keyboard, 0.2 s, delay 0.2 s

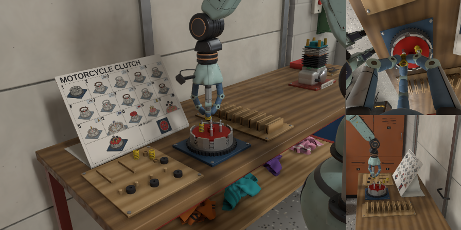R 86 350 903, -1 100 0, 6 0 100, 13, tips 0 -14 146, 13 7 146, -13 8 146. Base. Camera 1334, -2 37 93, 100 6 0

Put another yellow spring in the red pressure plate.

> x13
